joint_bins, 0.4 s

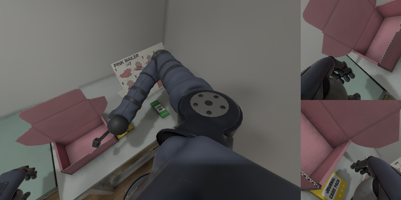R joints 78 47 -114 136 28 -101 105, 392 -220 874, -3 -27 -96, 97 -23 3, 96, tips 15 -9 124, 21 103 125, 4 103 126, -12 103 121, -28 102 104. L joints 20 37 -31 136 28 -84 8, 448 147 938, 23 14 -96, -76 64 -9, 34, tips 15 -22 124, 21 -71 125, 4 -71 126, -12 -71 121, -27 -74 109. Torso joints 710. Base. Head -55 50. Camera 94 -64 1418, 37 -53 -76, -82 -57 0

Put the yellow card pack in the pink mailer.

109 118 115 105 105 141 138 255 128 128 128 128 128 128 128 128 128 128 128 128 128 128 128 127 128 128 128 127 128 128 89 128 128 128 128 128 128 128 128 128 128 128 128 128 128 128 129 128 128 128 128 128
